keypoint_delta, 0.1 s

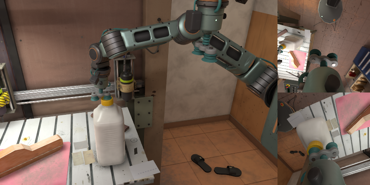R -145 446 785, -8 100 -1, -99 -8 -13, 0. L 145 170 494, -1 100 0, 24 0 -97, 40. Camera 712, 0 47 88, 100 0 0

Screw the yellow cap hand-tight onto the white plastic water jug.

R496520503494501501494500512 L500501500
